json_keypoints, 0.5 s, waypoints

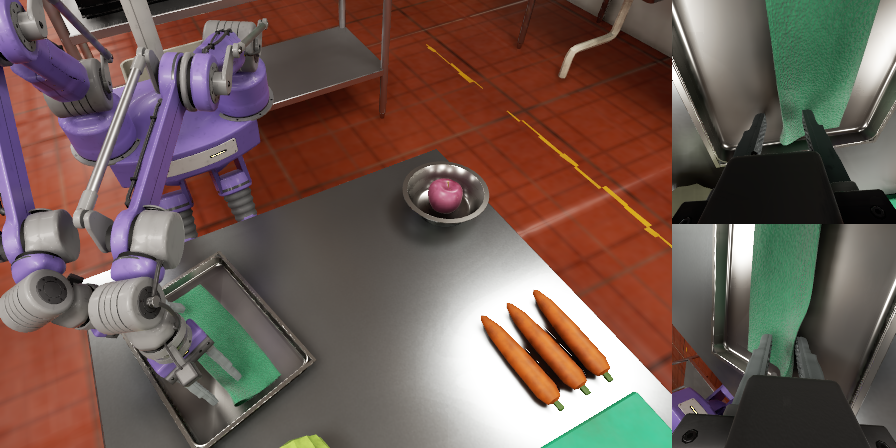R 490 -144 831, -10 57 -82, 30 -77 -57, 26. L 652 -99 828, 21 25 -95, -35 92 17, 40. Camera 1007 -34 1576, -59 25 -77, 43 90 -4
{"right": {"points": [502.4, -212.2, 928.8, 483.0, -126.5, 843.9, 496.8, -161.7, 817.6]}, "left": {"points": [627.0, -129.5, 941.5, 641.2, -71.8, 833.1, 662.3, -127.1, 823.0]}}

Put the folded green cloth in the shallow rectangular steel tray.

{"right": {"points": [511.7, -240.7, 986.2, 492.3, -155.1, 901.1, 506.1, -190.4, 874.9]}, "left": {"points": [621.9, -133.9, 1001.7, 636.3, -76.2, 893.3, 657.3, -131.6, 883.2]}}
